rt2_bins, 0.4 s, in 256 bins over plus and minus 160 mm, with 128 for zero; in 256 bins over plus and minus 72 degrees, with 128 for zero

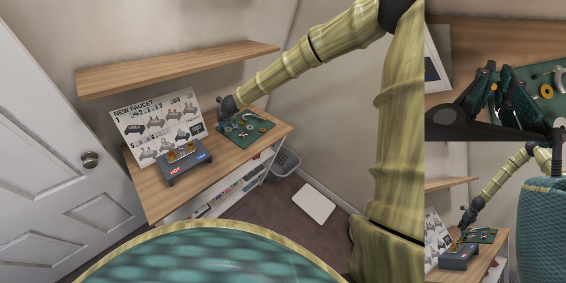R 824 -10 111, 63 18 -76, 28 -96 1, 11. Base. Head 3 46. Camera 131 4 616, 70 4 -72, 5 -100 0

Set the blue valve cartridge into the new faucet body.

0 73 166 146 128 128 138 240 128 128 128 128 128
